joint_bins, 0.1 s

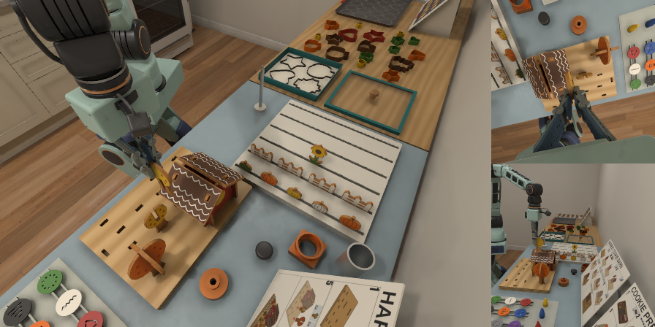R joints 78 15 25 97 -6 70 -30, 275 -387 230, 0 0 -100, -38 -93 -1, 7. Torso joints 335. Base. Camera 512 -628 609, -12 60 -79, 98 21 0

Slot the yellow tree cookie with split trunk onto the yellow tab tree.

131 131 126 128 127 125 123 13 128 128 128 128
